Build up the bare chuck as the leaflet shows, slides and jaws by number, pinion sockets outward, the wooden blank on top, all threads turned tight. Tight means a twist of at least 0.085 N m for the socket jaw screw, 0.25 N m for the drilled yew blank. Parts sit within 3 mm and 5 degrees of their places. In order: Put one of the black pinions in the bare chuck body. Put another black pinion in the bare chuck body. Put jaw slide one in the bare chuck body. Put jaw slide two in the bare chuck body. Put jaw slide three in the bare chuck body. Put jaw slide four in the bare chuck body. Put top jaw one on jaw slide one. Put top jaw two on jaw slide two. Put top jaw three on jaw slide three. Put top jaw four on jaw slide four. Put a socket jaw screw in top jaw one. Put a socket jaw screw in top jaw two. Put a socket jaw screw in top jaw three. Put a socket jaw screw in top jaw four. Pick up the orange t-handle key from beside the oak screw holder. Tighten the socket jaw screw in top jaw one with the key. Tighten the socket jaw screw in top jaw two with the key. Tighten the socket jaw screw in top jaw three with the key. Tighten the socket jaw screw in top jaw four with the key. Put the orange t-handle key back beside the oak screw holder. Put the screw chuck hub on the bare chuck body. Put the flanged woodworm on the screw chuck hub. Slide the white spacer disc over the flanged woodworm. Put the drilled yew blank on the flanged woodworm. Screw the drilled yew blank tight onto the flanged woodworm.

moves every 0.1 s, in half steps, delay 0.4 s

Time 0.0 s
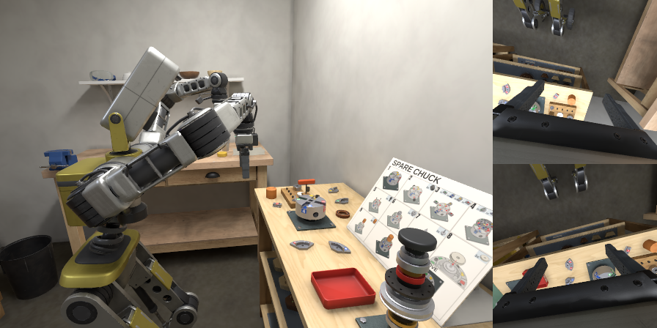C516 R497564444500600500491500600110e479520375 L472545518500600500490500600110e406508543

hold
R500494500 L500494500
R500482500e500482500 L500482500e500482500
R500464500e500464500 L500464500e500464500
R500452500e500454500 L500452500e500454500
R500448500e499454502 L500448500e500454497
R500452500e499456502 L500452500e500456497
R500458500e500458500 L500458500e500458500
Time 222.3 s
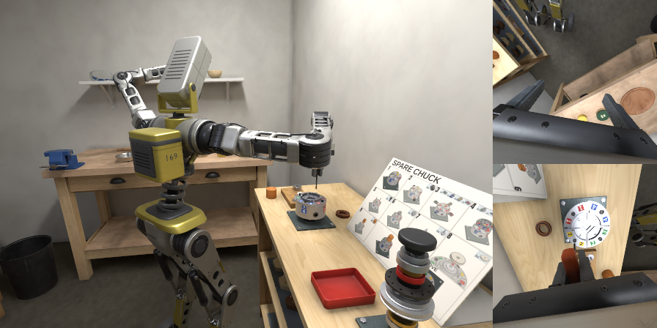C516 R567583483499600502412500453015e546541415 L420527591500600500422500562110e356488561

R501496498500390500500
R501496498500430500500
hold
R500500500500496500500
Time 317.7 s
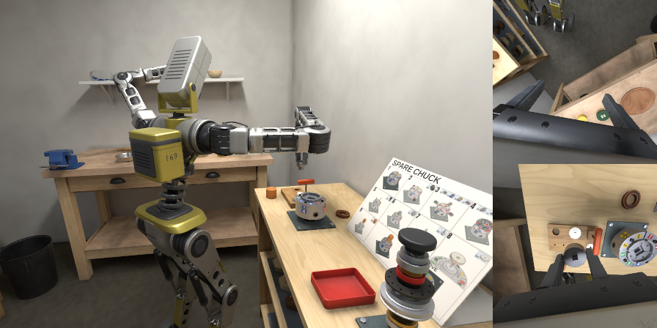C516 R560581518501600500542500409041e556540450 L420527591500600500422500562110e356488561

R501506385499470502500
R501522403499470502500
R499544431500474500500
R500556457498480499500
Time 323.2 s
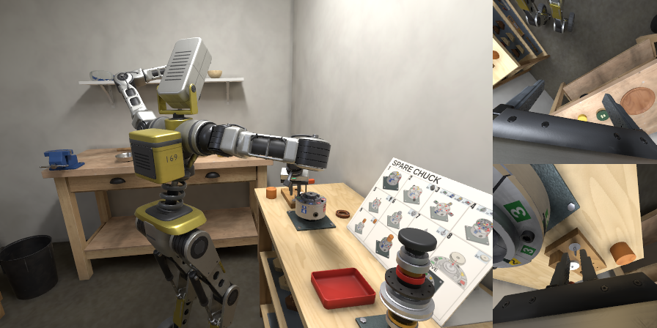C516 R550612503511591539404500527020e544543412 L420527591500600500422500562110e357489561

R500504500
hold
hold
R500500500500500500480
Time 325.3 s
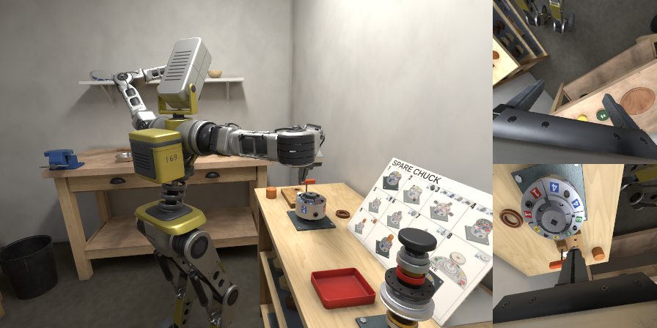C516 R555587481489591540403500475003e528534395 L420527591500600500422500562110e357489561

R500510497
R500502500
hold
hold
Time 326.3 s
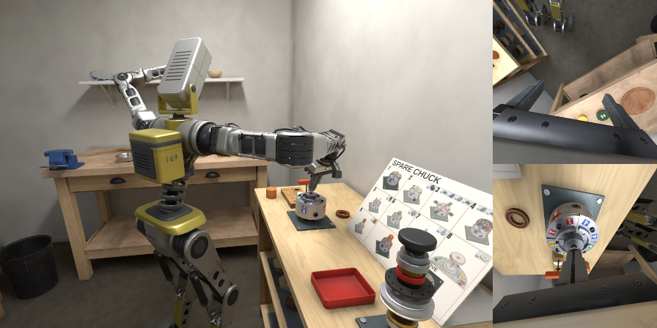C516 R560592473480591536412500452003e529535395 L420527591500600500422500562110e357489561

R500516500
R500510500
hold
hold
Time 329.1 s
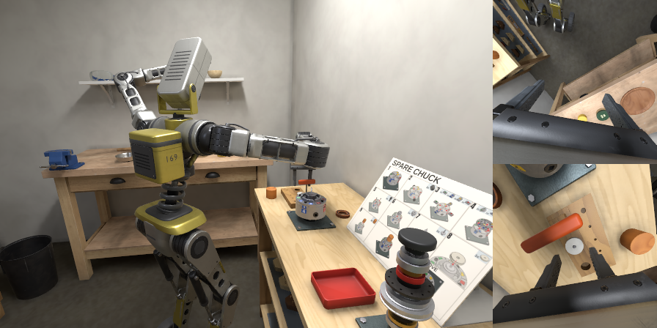C516 R561610522500600501401500512054e555552449 L420526591500600500422500562110e357489561

R499498502
hold
hold
R499498502
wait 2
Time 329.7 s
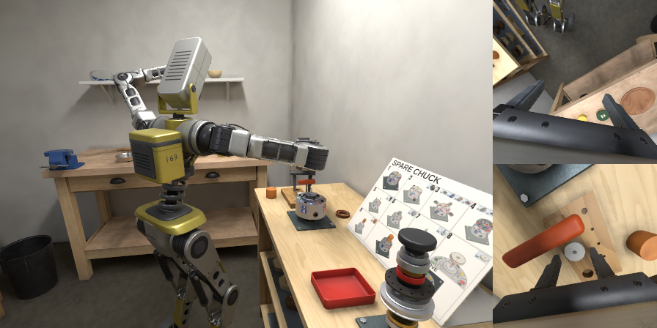C516 R561615521500600500401500513054e554555450 L420527591500600500422500562110e357489561

hold
R501510498
R503520497500502500500
R503526497
R501524498
R498516499
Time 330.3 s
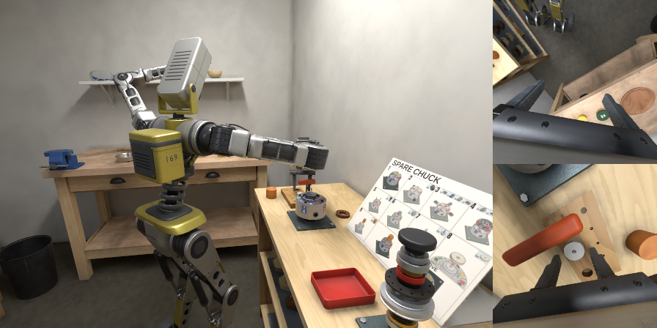C516 R561614522500600500401500513054e554555450 L420527591500600500422500562110e357489561

hold
hold
hold
hold
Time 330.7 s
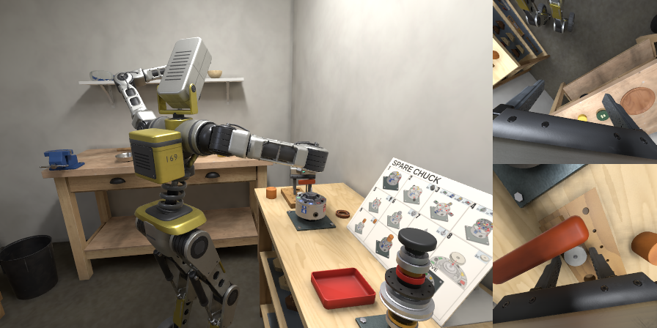C516 R562619521500600500401500514054e554556450 L420527591500600500422500562110e357489561

hold
R503500500
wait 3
R498500499500500500460
R498500499500500500460
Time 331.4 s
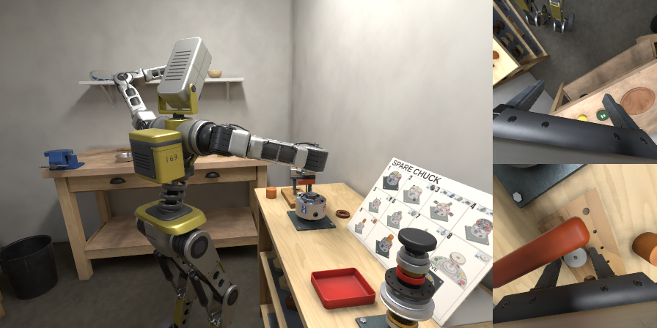C516 R562620521500600500401500514054e554556450 L420527591500600500422500562110e357489561

R500500500500500500460
hold
hold
R500500500500500500490
R500488500500500500490
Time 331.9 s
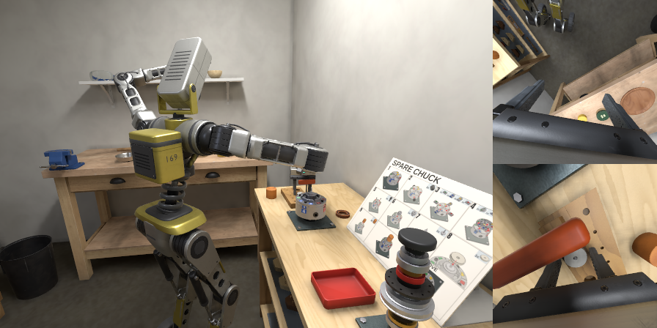C516 R562620521500600500401500514054e554556450 L420527591500600500422500562110e357489561

R500468500500500500490
R500440500
R500414500
R500398497e507458498
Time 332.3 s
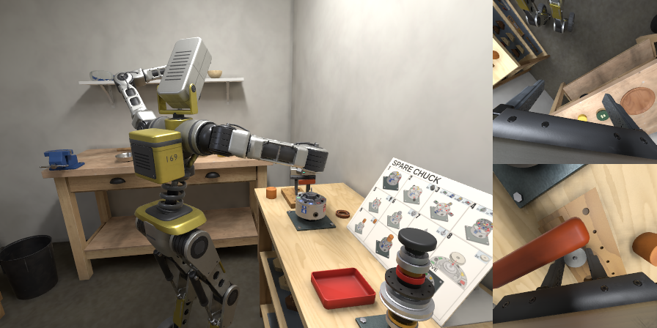C516 R562620521500600500401500514040e554556450 L420527591500600500422500562110e357489561

R499394489
R499406467
R499424436
R497450411499502502500
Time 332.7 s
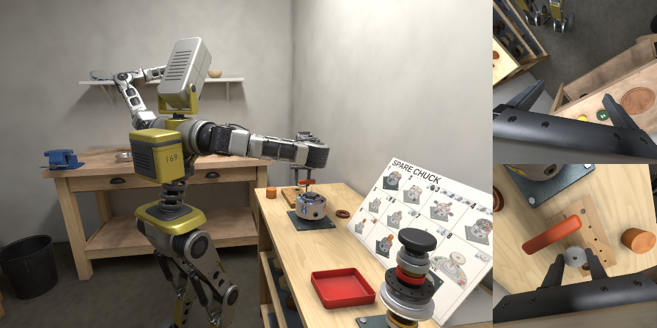C516 R562605521500600500401500514040e555553449 L420527591500600500422500562110e357489561

R496474394
R496492388
R496500385
R496502388
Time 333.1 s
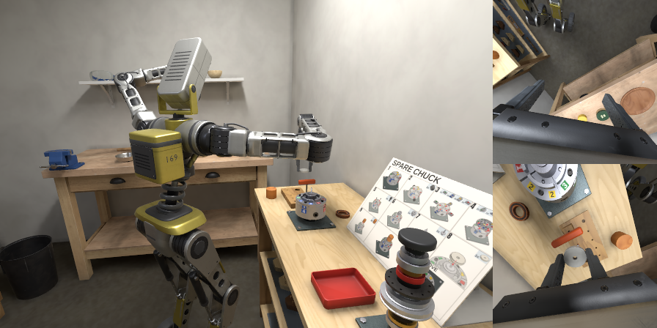C516 R561587512500600500401500514040e555545443 L420527591500600500422500562110e357489561

R496504394
R497514418
R498528453
R500528482
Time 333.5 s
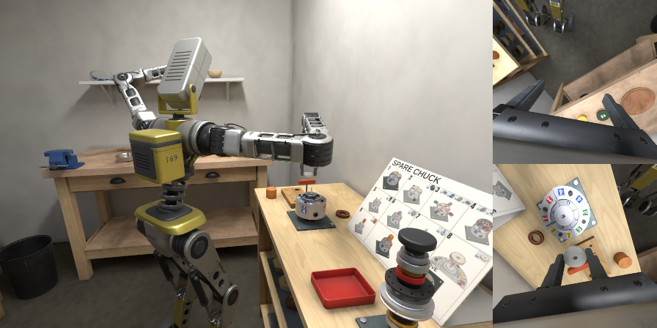C516 R561585488500600500401500515040e549542421 L420527591500600500422500562110e357489561

R501516496
hold
R500500500
hold
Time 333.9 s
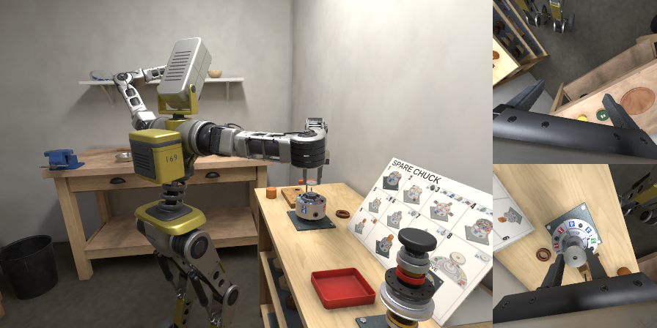C516 R560589473500600500401500515040e538538405 L420527591500600500422500562110e357489561

hold
R501504498501500498500
R501510498
R498516499
R498524499
R500532500
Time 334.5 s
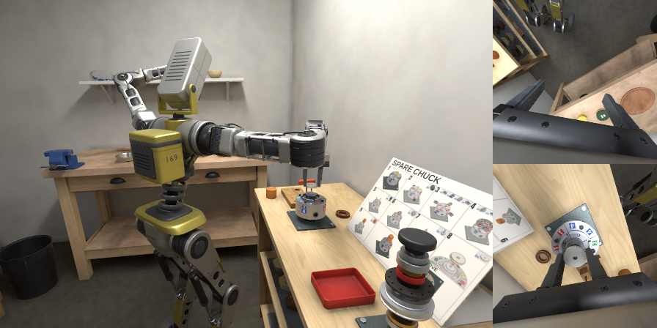C516 R560590473500600500401500515040e538538404 L420527591500600500422500562110e357489561

R500528500
R500516500
R500504500
hold
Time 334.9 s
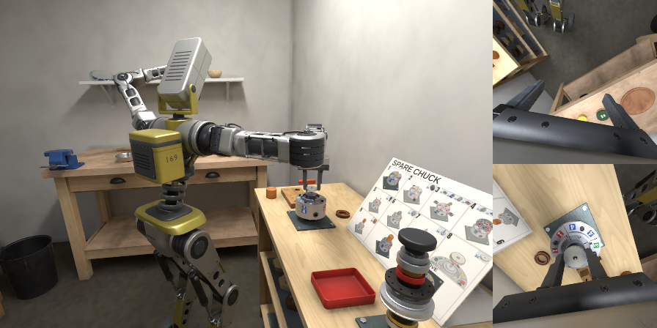C516 R560594473500600500401500515040e538538404 L420527591500600500422500562110e357489561

hold
R500502500500500500510
hold
hold
hold
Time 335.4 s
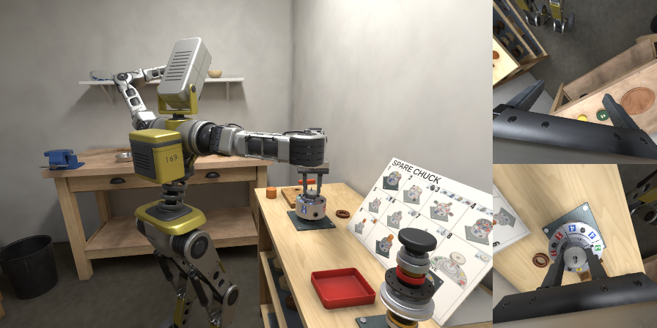C516 R560597473500600500401500515040e538538404 L420527591500600500422500562110e357489561

R497488503500496500500
R495468509500486500500
R481462534500460500500
R461476570500428500500
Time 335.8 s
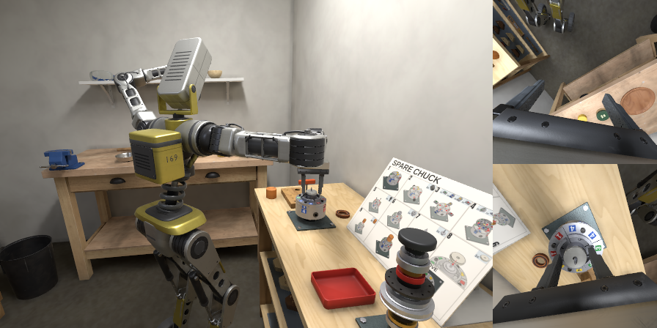C516 R560597473500600500401500515050e538538404 L420527591500600500422500562110e357489561

R445490598500406500516
R440498607500398500500e557524596
R439500605500396500500e551520607
R439500605500398500500e543516616
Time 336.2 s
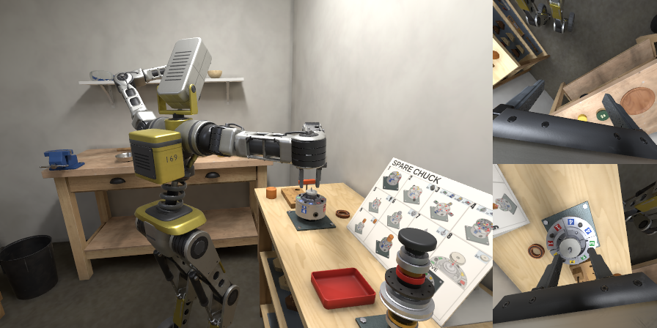C516 R557591478500600501400500494050e539538406 L420526591500600500422500562110e357489561

R440500607500398500500
R440502607500398500500
R442514601500398500500
R447530592500396500500
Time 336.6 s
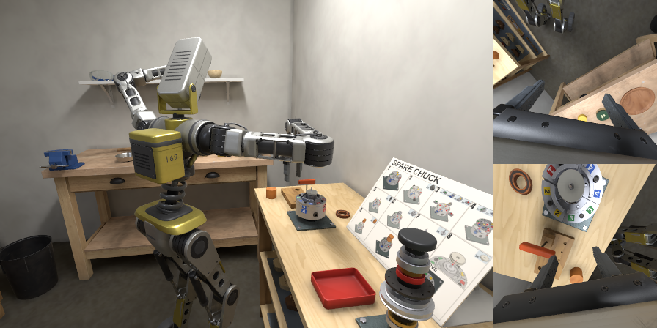C516 R545591500500600500431500428066e551543425 L420527591500600500422500562110e357489561

R456552573502402501500
R471574549502416501500
R485578527502434501500
R494568510501454498500
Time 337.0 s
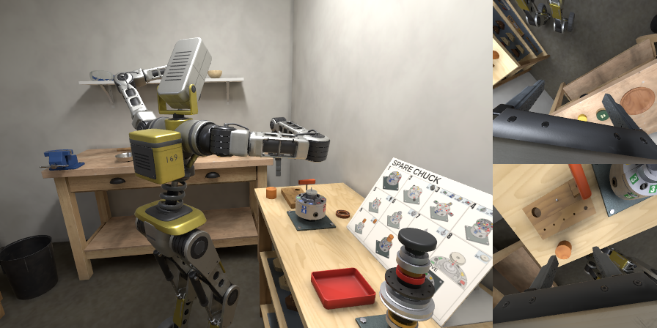C516 R532592522500600499499499400066e556547451 L420527591500600500422500562110e357489561

R499546502501474498500
R500522500
R500504500502498501500
hold
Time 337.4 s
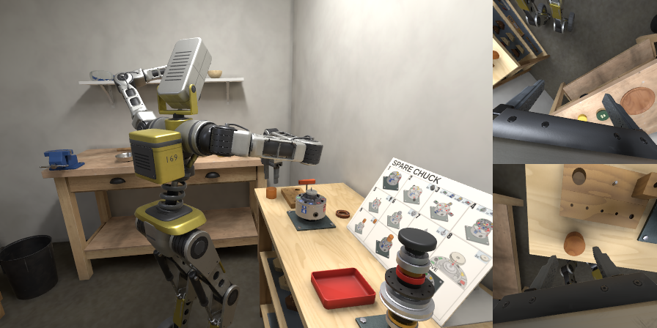C516 R526607531500600499553500415066e554554464 L420527591500600500422500562110e357489561

hold
R503512500500502500500
R504526498500504500500
R503542500e497510500
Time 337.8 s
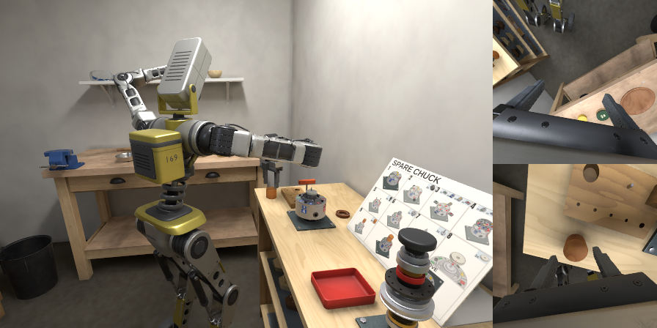C516 R526611531500600500560500420066e553556464 L420527591500600500422500562110e357489561

R502548501
R500534500
hold
R500500500
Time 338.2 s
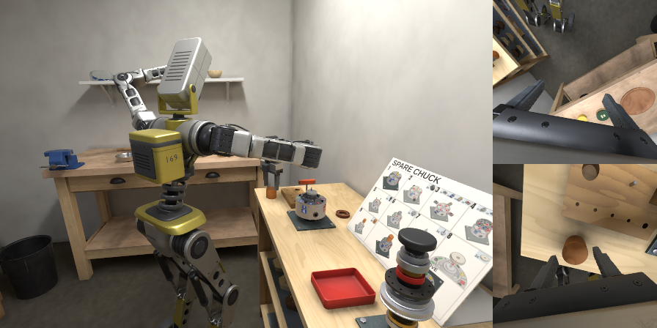C516 R527615531500600500558500419066e553557464 L420527591500600500422500562110e357489561

hold
R500500500500500500460
R500500500500500500460
R500500500500500500460
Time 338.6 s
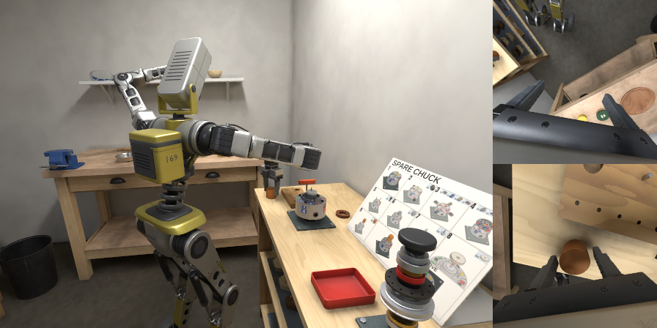C516 R527621531500600500558500419066e553559464 L420527591500600500422500562110e357489561

R500500500500500500490
R500496500500500500490
R500474500500500500490
R500448500
R500420500500496500500
R504404495498494499500
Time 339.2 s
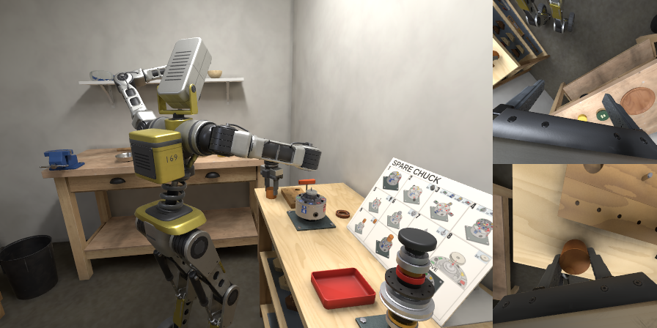C516 R527621531500600500558500419048e553559464 L420527591500600500422500562110e357489561

R515402476498492499500
R528412453499492502500
R540434429499490502500
R547454414500490500500
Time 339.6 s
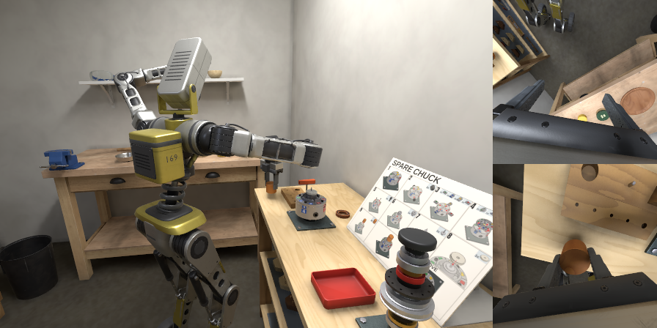C516 R527608531500600500560500420048e554553464 L420527591500600500422500562110e357489561

R552468405500488500500
R555472402499488502500
R556476404499488502500
R556476404498490499500
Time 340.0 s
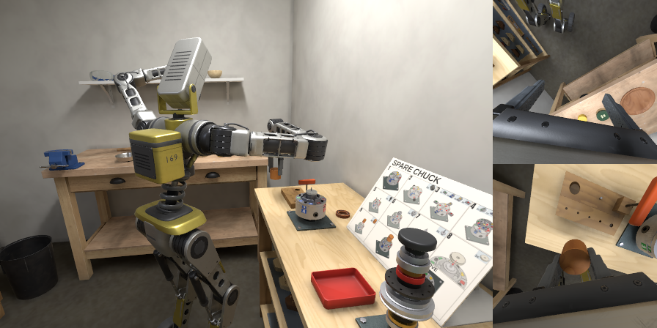C516 R532592522500600500564500423048e556547454 L420527591500600500422500562110e357489561

R555476402498490499500
R554476404500490500500
R553480408500488500500
R549486415498490499500
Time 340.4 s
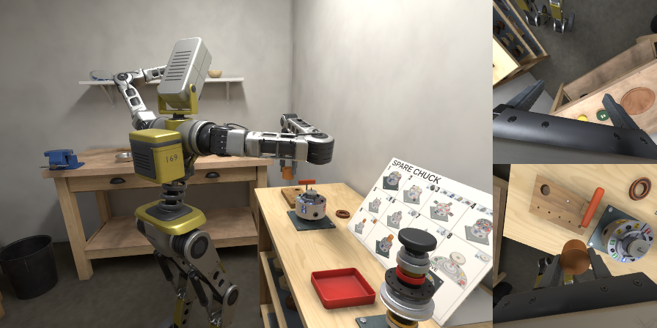C516 R545585499499600500571501430048e551542425 L420527591500600500422500562110e357489561

R534506442498492499500
R516524472
R507522492
R501508498
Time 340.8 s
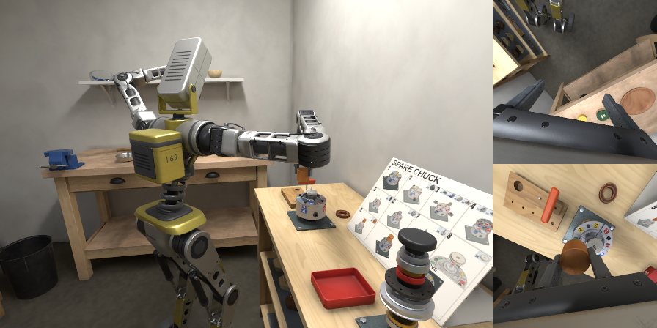C516 R557581479500600500576500435048e541538408 L420527591500600500422500562110e357489561

hold
hold
R500502500502498501500
R500506503
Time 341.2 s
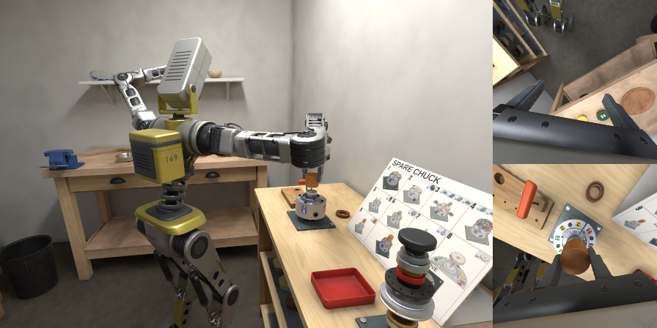C516 R560584473500600500578500437048e539538405 L420527591500600500422500562110e357489561

R499512502
R499516502500508500500
R500510500501548498500
R500504500500590500500
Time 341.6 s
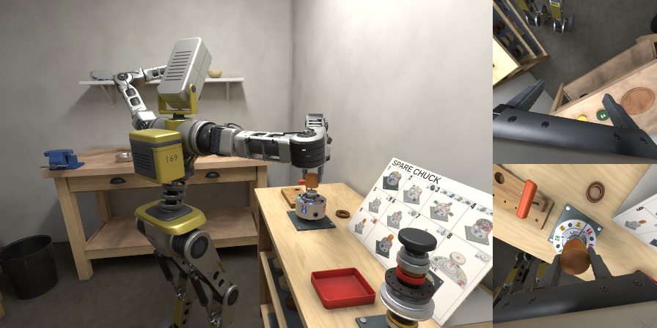C516 R560584473500600500578500438048e538538405 L420527591500600500422500562110e357489561

R500500500500612500500
R502500501498618499500
R502500501498618499500
R502500501498618499500
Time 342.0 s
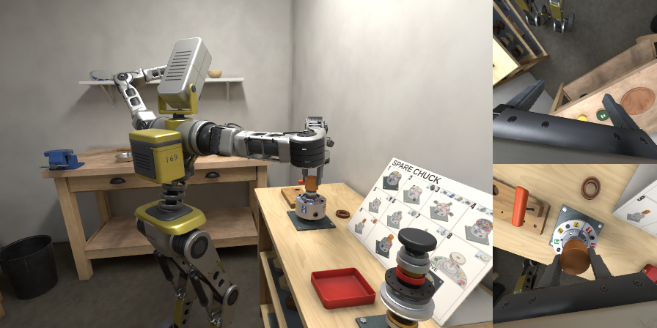C516 R560587473500600501562500422048e538538404 L420527591500600500422500562110e357489561

R500500500500618500500
R500500500500618500500
R500500500498618499500
R500500500498618499500e504506501
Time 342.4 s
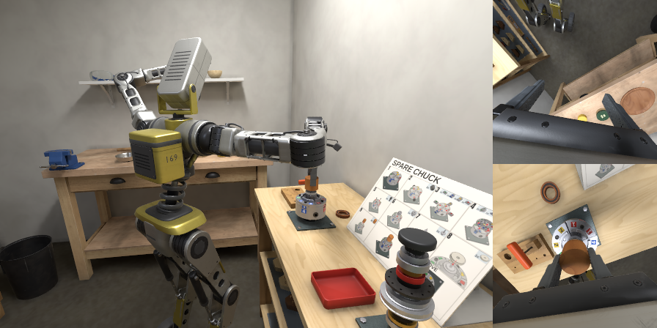C516 R560587473500600500482500402048e539537405 L420527591500600500422500562110e357489561

R500500500500618500500
R500500500500618500500
R502500501500618500500
R502500501500618500500
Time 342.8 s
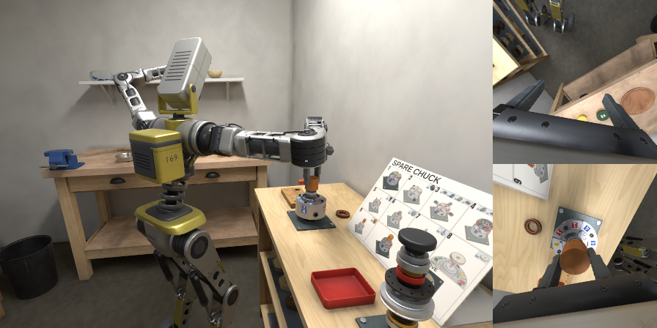C516 R560587473500600499409500459048e539538405 L420527591500600500422500562110e357489561

R502500501500618500500
R500500500500618500500
R500500500500618500500
R500500500500618500500
